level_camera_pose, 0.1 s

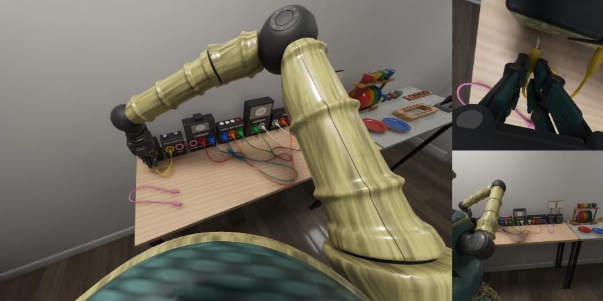R -322 501 425, -4 100 8, 93 1 37, 11. Base. Head 5 46. Camera 1415, 0 72 70, 100 0 0
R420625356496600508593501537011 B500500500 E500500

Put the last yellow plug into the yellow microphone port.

R420625356497600508593500537000
